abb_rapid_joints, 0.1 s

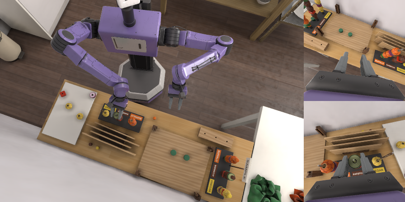R joints 138 8 53 105 -72 -72 -56, 551 -24 175, 66 -15 -74, -21 -98 0, 37. L joints 152 85 53 135 52 92 23, 473 301 249, 67 0 -74, 0 -100 0, 39. Torso joints 700. Base. Camera 701 207 1303, -23 -3 -97, -12 99 0
T_ROB_R: MoveAbsJ [137.8,7.8,52.5,104.6,-72.3,-72.2,-55.5], vmax, fine, tool0;
T_ROB_R: g_MoveTo 37.1;
T_ROB_L: MoveAbsJ [152.1,85.1,53.2,134.8,51.8,91.7,23.2], vmax, fine, tool0;
T_ROB_L: g_MoveTo 38.6;
Set_torso [700.4];
Set_base [0.0,0.0,0.0];

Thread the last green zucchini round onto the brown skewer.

T_ROB_R: g_MoveTo 52.1;
